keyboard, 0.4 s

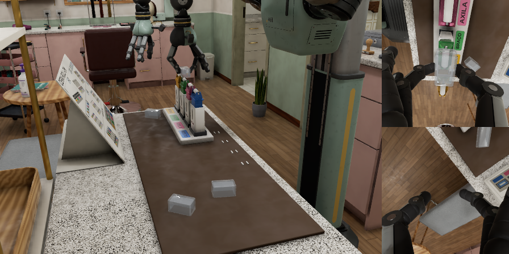R -191 250 1435, 0 100 -1, -35 -1 -94, 45, tips 0 -32 145, 23 99 132, 0 30 147, -23 103 129. L -30 263 1235, 1 100 0, -97 1 -24, 24, tips 0 21 144, 23 -78 145, 0 -21 146, -23 -78 145. Base. Camera 1231, -1 37 93, 100 3 0

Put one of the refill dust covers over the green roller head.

L> f9 s2 j1 x14
